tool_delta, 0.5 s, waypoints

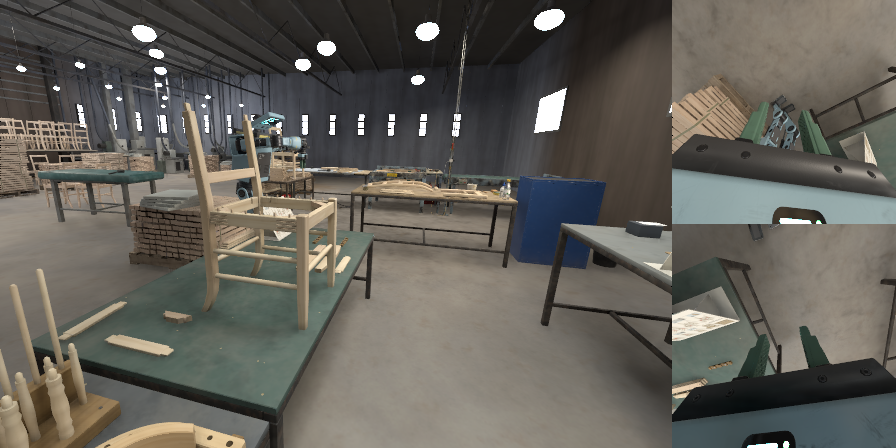R -300 181 2820, 1 100 0, 34 -1 94, 43. L -356 135 3256, -1 100 0, 49 1 -87, 43. Base. Camera 1253, 1 24 97, 100 -2 0

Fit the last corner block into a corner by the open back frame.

R501501500500500500499 L500499500 B471433498
